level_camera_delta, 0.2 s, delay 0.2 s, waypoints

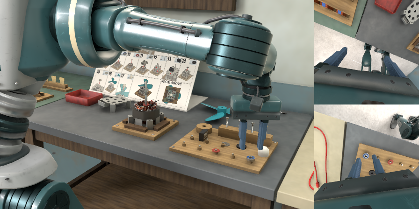R 239 372 805, 0 100 0, -100 0 3, 33. L -416 190 1143, 0 100 0, 94 0 -35, 110. Base. Camera 435, 0 32 95, 100 -1 0

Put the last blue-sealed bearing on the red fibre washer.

R503529503500500500500 L500500500
